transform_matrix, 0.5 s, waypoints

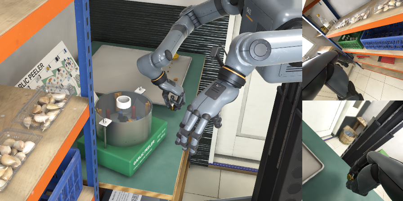R 343 -166 60, 0 0 -100, -98 21 0, 6, tips 17 33 123, 24 55 124, 6 57 124, -13 42 57. L 428 431 384, -1 -1 -100, -87 -50 1, 96, tips 17 13 122, 29 -106 123, 6 -107 125, -18 -107 121. Base. Camera 690 1153 958, -16 -83 -54, -98 17 3
right matrix: -0.209 -0.978 0.002 0.343 -0.978 0.209 -0.001 -0.166 0.001 -0.003 -1.000 0.060; gripper: 0.006; thumb: 0.017 0.033 0.123; index: 0.024 0.055 0.124; middle: 0.006 0.057 0.124; ring: -0.013 0.042 0.057
left matrix: 0.498 -0.867 -0.005 0.428 -0.867 -0.498 -0.005 0.431 0.002 0.007 -1.000 0.384; gripper: 0.096; thumb: 0.017 0.013 0.122; index: 0.029 -0.106 0.123; middle: 0.006 -0.107 0.125; ring: -0.018 -0.107 0.121
base: 0.000 0.000 0.000

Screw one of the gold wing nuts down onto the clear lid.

right matrix: -0.792 -0.610 0.002 0.388 -0.610 0.792 0.001 -0.145 -0.002 -0.001 -1.000 0.133; gripper: 0.000; thumb: 0.019 0.058 0.114; index: 0.023 0.045 0.120; middle: 0.006 0.044 0.118; ring: -0.013 0.043 0.057
left matrix: 0.497 -0.868 -0.006 0.427 -0.868 -0.497 -0.005 0.431 0.002 0.008 -1.000 0.384
